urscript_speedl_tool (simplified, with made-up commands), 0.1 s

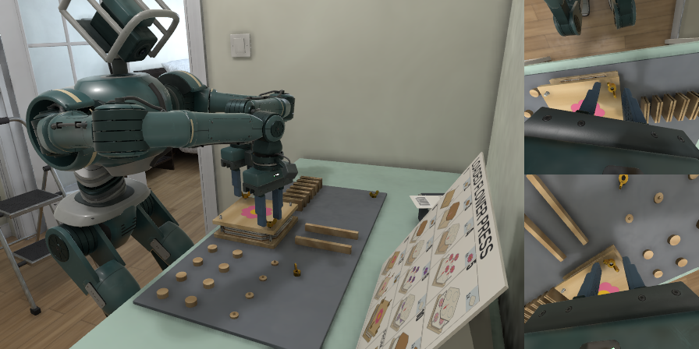R 2 391 816, 0 100 0, -71 0 -70, 39. L -61 388 988, 0 100 0, 71 0 70, 39. Base. Camera 1232, -1 33 94, 100 4 0

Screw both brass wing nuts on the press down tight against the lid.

right: speedl(in_tool([0.000, 0.000, 0.000, 0.00, 0.00, 0.00]), a=5)
right: rq_move(165)
left: speedl(in_tool([0.000, 0.000, 0.000, 0.04, 0.01, 0.00]), a=5)
left: rq_move(165)
set_base([0.000, 0.000, 0.00])
